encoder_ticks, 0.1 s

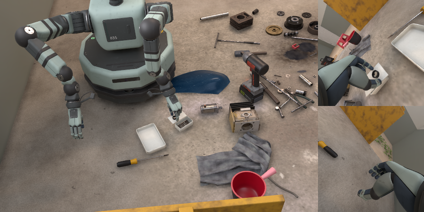R joints 117 36 40 110 36 28 -25, 543 -203 174, 6 0 -100, 100 0 6, 53, tips 13 6 104, 17 72 105, 3 72 105, -11 72 102. L joints 115 -10 7 124 32 35 54, 422 222 81, -1 0 -100, -87 -49 0, 19, tips 13 -19 105, 13 -64 106, 5 -38 54, -8 -36 48. Torso joints 15. Camera 1550 200 1323, -70 -3 -72, 5 99 -9
3382,2461,2506,3305,2462,2367,1766,53,13,6,104,17,72,105,3,72,105,-11,72,102,3356,1930,2133,3462,2413,2446,2659,19,13,-19,105,13,-64,106,5,-38,54,-8,-36,48,15

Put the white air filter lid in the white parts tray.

3381,2461,2506,3305,2461,2367,1766,53,12,6,104,18,71,105,3,72,105,-11,72,102,3347,1934,2196,3427,2455,2422,2644,4,13,-27,103,14,-56,104,5,-38,54,-8,-36,48,15
